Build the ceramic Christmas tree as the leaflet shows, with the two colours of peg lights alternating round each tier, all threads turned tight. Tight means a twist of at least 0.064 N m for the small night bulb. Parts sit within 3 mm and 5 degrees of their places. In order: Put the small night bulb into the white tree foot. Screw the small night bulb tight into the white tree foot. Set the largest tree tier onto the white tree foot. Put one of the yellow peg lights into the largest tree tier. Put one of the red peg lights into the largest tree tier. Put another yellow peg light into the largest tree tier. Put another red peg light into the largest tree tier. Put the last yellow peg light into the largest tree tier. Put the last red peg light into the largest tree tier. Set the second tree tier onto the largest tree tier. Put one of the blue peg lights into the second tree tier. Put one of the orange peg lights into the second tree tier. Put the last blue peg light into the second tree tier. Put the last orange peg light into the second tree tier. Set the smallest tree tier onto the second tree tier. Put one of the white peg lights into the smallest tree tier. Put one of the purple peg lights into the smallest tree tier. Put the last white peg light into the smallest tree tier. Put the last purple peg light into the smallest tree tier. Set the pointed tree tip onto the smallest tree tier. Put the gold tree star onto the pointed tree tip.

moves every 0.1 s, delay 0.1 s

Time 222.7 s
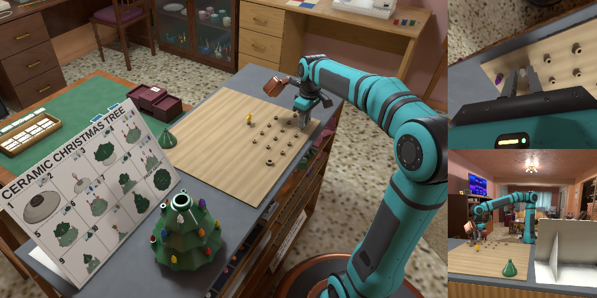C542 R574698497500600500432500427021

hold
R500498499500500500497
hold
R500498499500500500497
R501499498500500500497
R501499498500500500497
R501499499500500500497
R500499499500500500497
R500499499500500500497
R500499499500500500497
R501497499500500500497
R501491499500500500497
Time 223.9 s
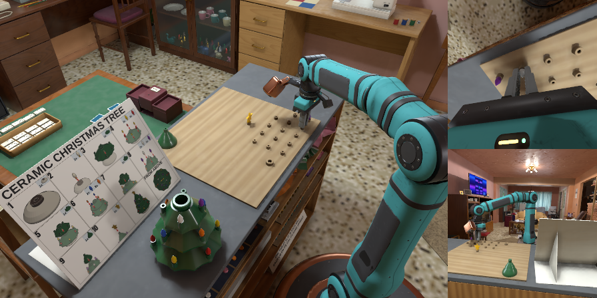C542 R574698497500600500432500427011

R500482498501500500497
R495468492501501500500
R488459484500502500500
R476460471500505500500
R466468460500507500500
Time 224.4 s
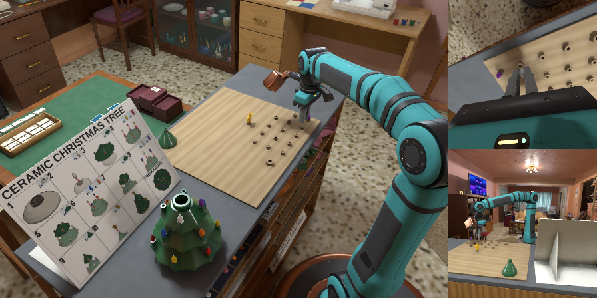C542 R572689495500600500431500427011

R460476452500508500500
R457480449500508501500
R457482448499508501500
R456482448499508501497
R456482448499509501497
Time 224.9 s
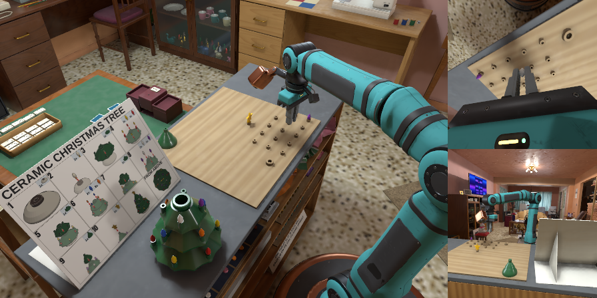C542 R553677474501600500423501436011

R455482448500509501500
R456482448500509501500
R456482448500508501500
R456482448499508501500
R456483448499509501500
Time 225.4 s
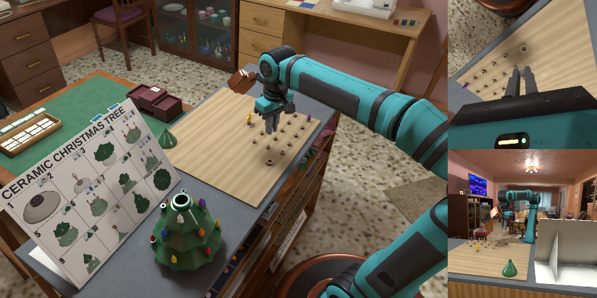C542 R533670452501600501415501447011

R456483448499509501500
R456483448499509501500
R456482448499508501500
R455482449499508501500
R455482449499509501500
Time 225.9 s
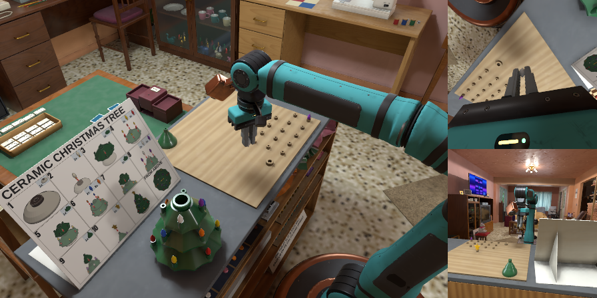C542 R515663433500600501410501457011

R456483448499509500500
R456483448499509500500
R456483448499508500500
R455483449499508501500
R456482449499509501500
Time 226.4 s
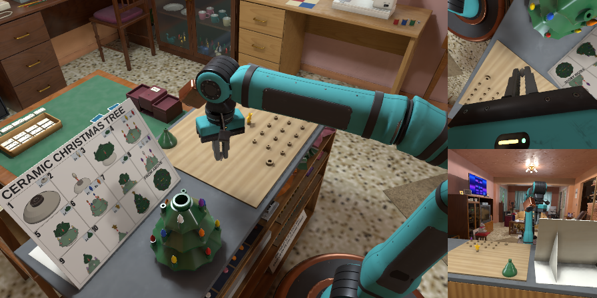C542 R494655409501600501404501470011

R458484451499508501500
R462487455499508500500
R469497464499506500500
R478507474499504500500
R487513486
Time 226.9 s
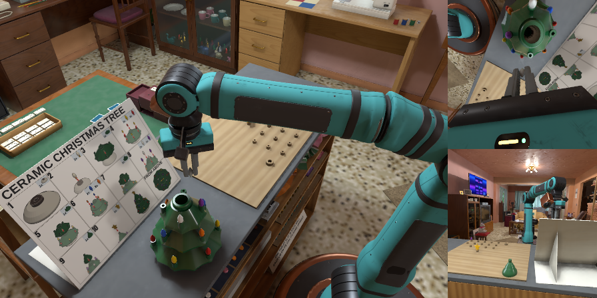C542 R477650390500600501402501481011

R495513493500501501497
R499508498500501501497
R501503500500501501497
R501500500500500500497
hold
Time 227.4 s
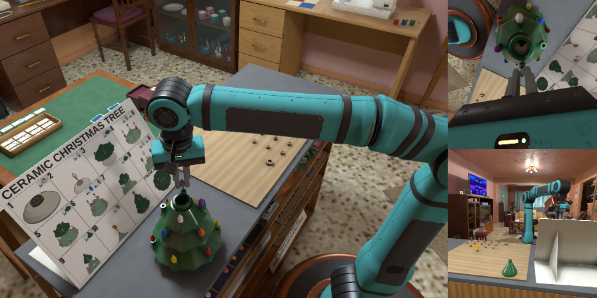C542 R474655388500600500401500483011

hold
R501499500
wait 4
R502499501
hold
hold
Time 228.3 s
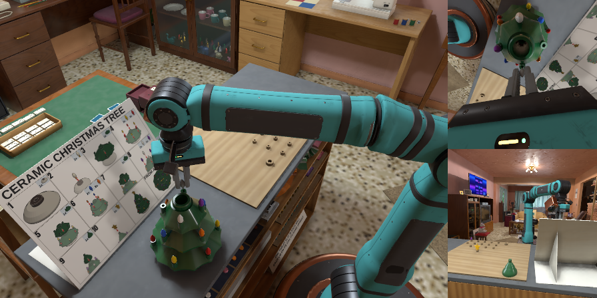C542 R474655388500600500402500483011

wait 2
R501502500
R501505499
R501508499
R501508499
R501508500500500500497
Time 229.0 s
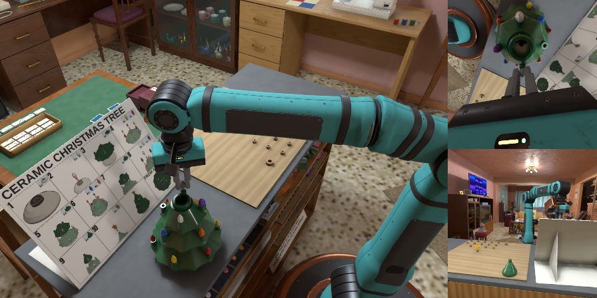C542 R474657388500600500402500483011

R501506500500500501497
hold
hold
hold
hold
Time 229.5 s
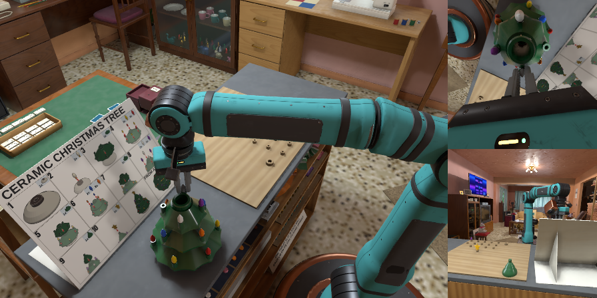C542 R474659388499600500402500483011

hold
hold
R501499500500500500514
R501499500500500500511
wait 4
R501492500
R501484500
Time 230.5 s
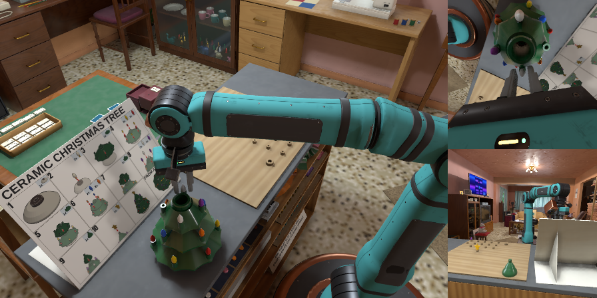C542 R474659388500600500402500483022

R503474503
R507470507499499500500
R517478518499498499500
R526491529500496500500
R535504539500494500500
